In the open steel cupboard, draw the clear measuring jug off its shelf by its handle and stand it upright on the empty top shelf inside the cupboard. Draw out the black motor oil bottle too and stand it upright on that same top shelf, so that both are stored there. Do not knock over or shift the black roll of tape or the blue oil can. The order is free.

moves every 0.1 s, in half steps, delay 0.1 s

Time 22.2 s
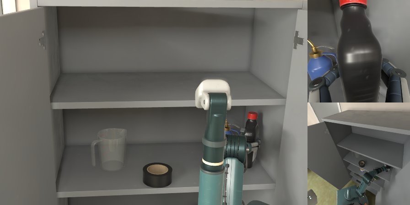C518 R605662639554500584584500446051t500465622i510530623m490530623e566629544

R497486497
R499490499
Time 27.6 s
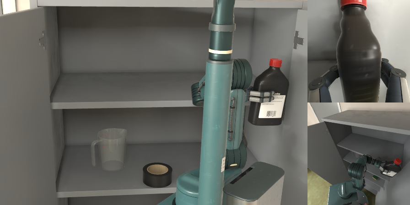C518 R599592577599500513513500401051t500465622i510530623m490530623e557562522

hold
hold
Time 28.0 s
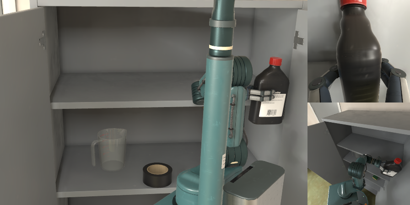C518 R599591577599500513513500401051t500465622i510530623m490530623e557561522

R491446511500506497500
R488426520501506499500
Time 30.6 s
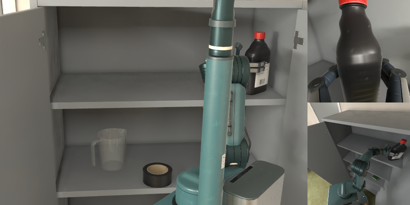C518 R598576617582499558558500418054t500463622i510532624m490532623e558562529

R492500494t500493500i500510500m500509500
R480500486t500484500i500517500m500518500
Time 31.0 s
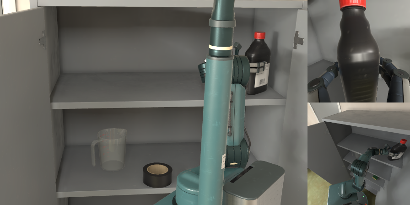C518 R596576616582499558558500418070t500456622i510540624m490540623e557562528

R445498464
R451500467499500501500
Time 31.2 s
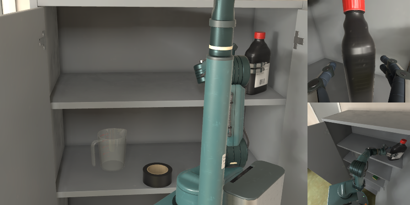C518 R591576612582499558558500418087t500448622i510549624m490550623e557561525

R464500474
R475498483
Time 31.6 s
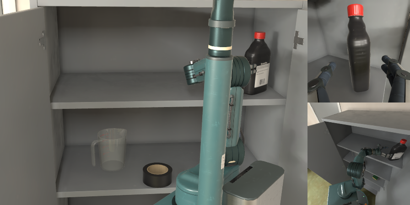C518 R583576607581500558558500419088t500448622i510550624m490551623e556561522

hold
hold
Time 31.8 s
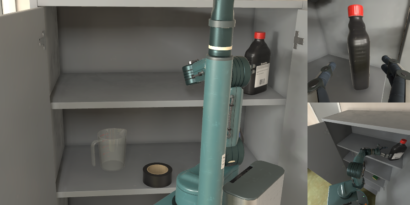C518 R582576606582500558558500418088t500448622i510550624m490551623e556561521

hold
R477504494500498500500t500505500i500497500m500496500
R453510490500494500500t500513500i500489500m500488500
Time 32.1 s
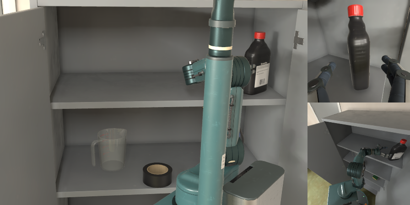C518 R582576606582500558558500418088t500448622i510550624m490551623e556561522

R428518484500490500500e497500506
R411522478500490500500i500489500m500488500e497500511
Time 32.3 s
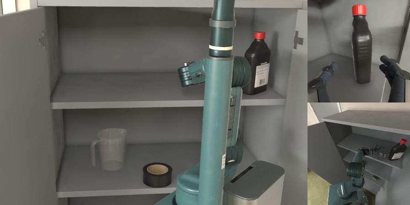C518 R576578605580500560560500420075t500455622i510545624m490545623e555561521

R403524472497486500500t500504500i500489500m500488500
R399526471497484500500t500503500i500489500m500488500
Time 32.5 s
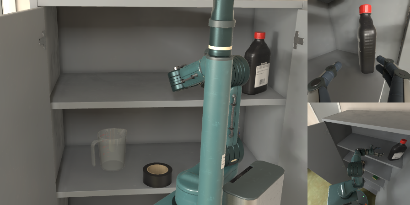C518 R563581602576500565565500424063t500460622i510538624m490537623e554561523

R399526468497484500500t500504500i500489500m500488500
R399526465497482500500t500507500i500488500m500489500
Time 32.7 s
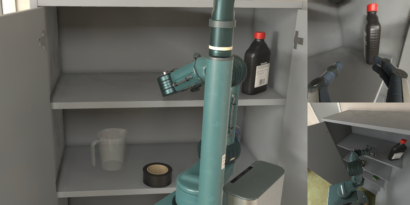C518 R555583599573500569569499427056t500462622i510533624m490531623e553561523

R400524461497480500500t500508500i500495500m500495500
R403524458497478500500t500511500i500494500m500495500
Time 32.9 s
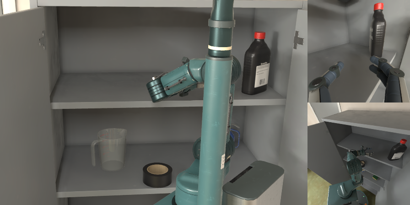C518 R544586595568501574574498432047t500465622i510526624m490525623e550561525

R404524454494476500500t500506500i500498500m500499500
R407526451494476500500t500506499i500492499m500493499
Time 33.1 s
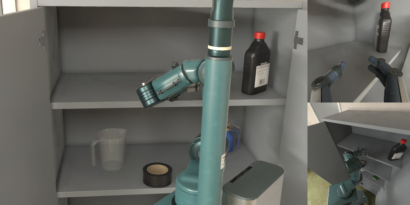C518 R534589591561502579579497439039t500471623i510524624m490524623e547561526

R409528449494474503500t500503500i500498500m500498500
R407528448494474503500t500506499i500495499m500496499
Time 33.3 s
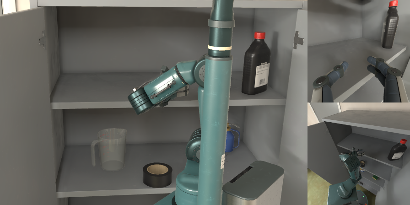C518 R523592586553503585585496447034t500473622i510521623m490521623e543561527

R410532448496474501500t500513497i500492498m500492498
R414538452497474500500t500502500i500501500m500501500
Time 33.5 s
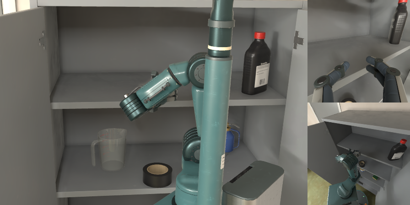C518 R511596579542506591591496458026t500478621i510519623m490519622e535561528

R416548462497474497500e431510486
R417558475497476497500e425516481
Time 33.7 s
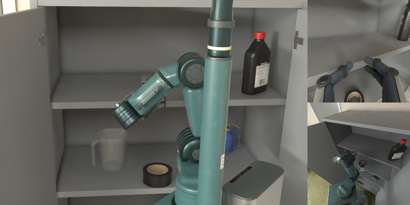C518 R503599575535506593594495465022t500481621i510518623m490518622e532561528

R427568491499476499500
R431574506499474499500
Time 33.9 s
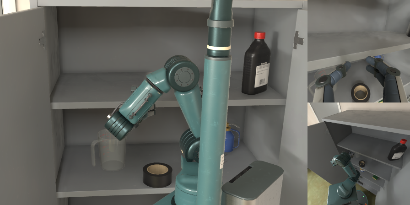C518 R492608573525506597597494476029t500478622i510521623m490521623e519564525

R433580518499474499500
R439582526499472499500
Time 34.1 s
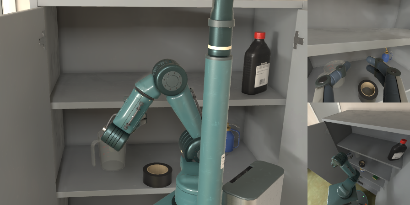C518 R485617575515505599599493485029t500478622i510521623m490521623e510568524

R446584530499470499500
R453584532499468499500
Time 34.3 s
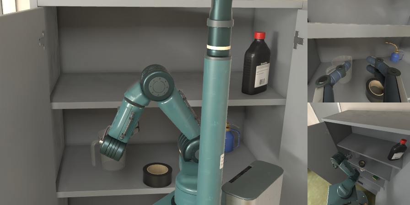C518 R478626578505505600600492496029t500477622i510521623m490521623e503572524

R456586535499468501500
R459588538500466503500
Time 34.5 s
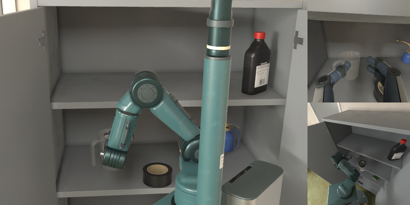C518 R474633581496505600600492505030t500477622i510521623m490521623e499575525

R460590536500464503500
R463590536500464503500
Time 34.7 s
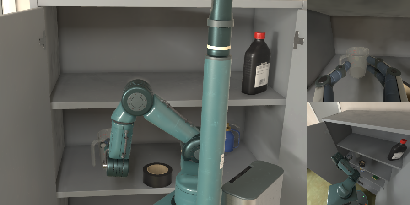C518 R467646586480505598598493520030t500477622i510521623m490521623e490586530

R466588534500462506500
R470584532503462509500
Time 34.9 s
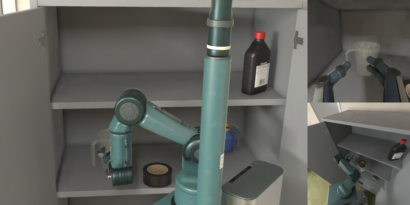C518 R464653588471505595595494530030t500477622i510521623m490521623e488591532

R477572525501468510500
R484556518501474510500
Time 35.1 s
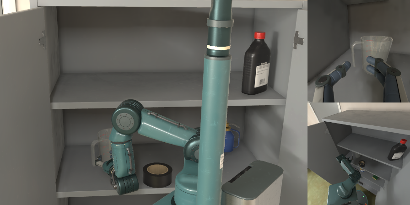C518 R460664592456502590590497544030t500477622i510521623m490521623e485605541

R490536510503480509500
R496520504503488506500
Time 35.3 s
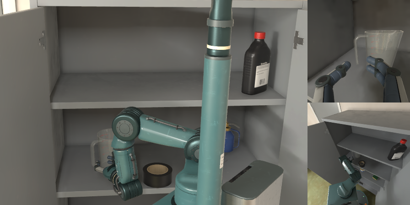C518 R459668593451501587587499549030t500477622i510521623m490521623e486609543

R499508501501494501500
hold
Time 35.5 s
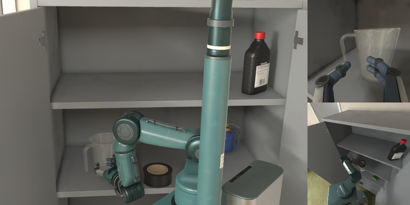C518 R458670594447499585585500553030t500477622i510521623m490521623e486613545

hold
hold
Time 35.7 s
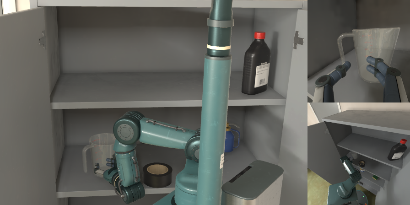C518 R458670594447499585585500553030t500477622i510521623m490521623e487613546

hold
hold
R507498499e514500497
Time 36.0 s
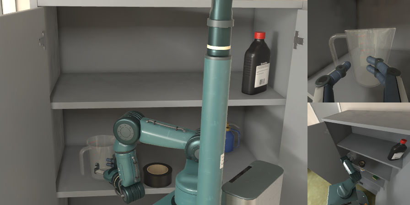C518 R458670594447499585585500553030t500477622i510521623m490521623e487613546

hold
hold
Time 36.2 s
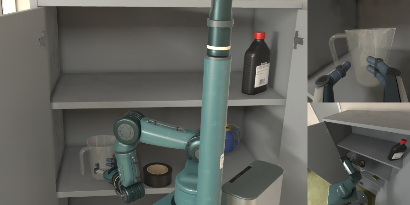C518 R458670594447499585585500553030t500477622i510521623m490521623e488613546

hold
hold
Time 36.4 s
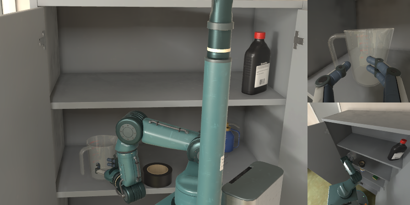C518 R458670594447499585585500553030t500477622i510521623m490521623e488613546

R493500490
R485498481
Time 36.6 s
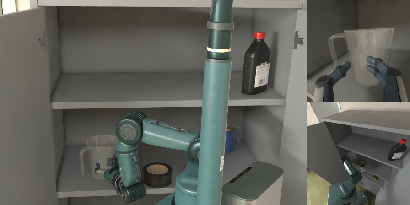C518 R458670594447499585585500553030t500477622i510521623m490521623e488613546

R471498476
R461498474
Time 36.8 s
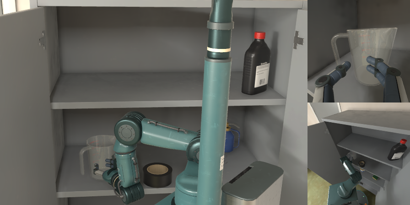C518 R456670592447499585585500553030t500477622i510521623m490521623e486613542

R455498477
R456498484
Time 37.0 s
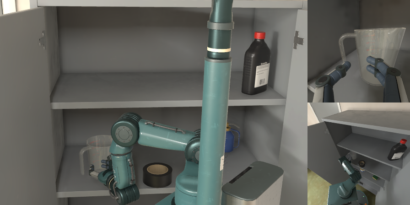C518 R452670589447499585585500553030t500477622i510521623m490521623e484613541

R460498494
R466496502
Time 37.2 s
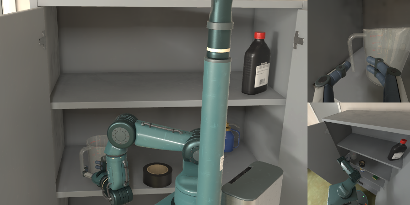C518 R447670588447499585585500553030t500477622i510521623m490521623e482613539

R474498514
R481498521
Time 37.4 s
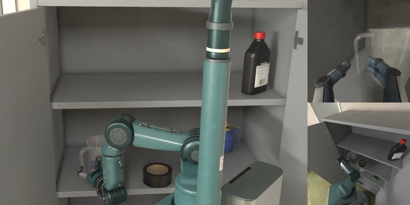C518 R443670588447499585585500553030t500477622i510521623m490521623e480613538

R486498525
R486498525
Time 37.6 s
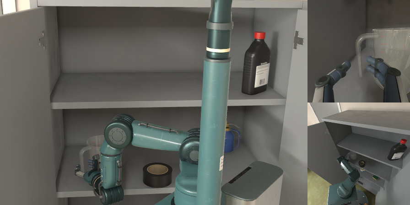C518 R440670591447499585585500553030t500477622i510521623m490521623e480613541

R487500521
R491498517
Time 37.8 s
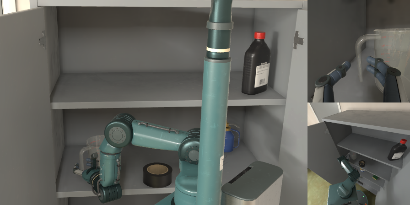C518 R438670594447499585585500553030t500477622i510521623m490521623e480614543

R498498510
hold
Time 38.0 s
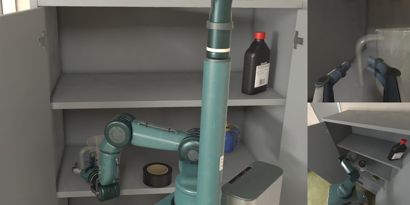C518 R437670595447499585585500553030t500477622i510521623m490521623e480614543

hold
hold
